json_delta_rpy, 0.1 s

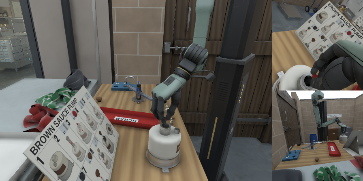R -20 472 188, 1 1 -100, 42 91 1, 5, tips 19 44 149, 31 70 150, 8 66 149, -14 52 67. Base. Camera -317 974 531, 62 -69 -38, -74 -67 1

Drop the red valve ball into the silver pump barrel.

{"arm": {"position": {"x": -0.7, "y": 0.5, "z": 0.3}, "grip": 0.00}}
